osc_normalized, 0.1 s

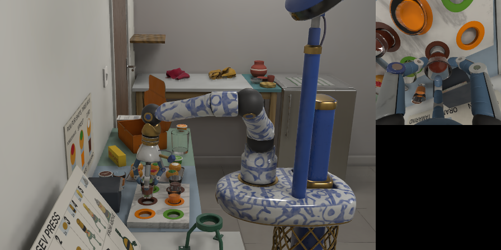R 492 168 93, 8 0 -100, 87 49 7, 44, tips 0 -31 146, 26 15 146, -25 14 146. Base. Camera 418 1578 747, -5 -95 -30, -100 4 1

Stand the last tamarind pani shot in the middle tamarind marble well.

[0.000, 0.000, -0.044, 0.000, 0.000, 0.000, 0.59, 0.000, 0.000, 0.000, 0.000, 0.000, 0.000, 0.000, 0.000, 0.000, 0.000, 0.000, 0.000]
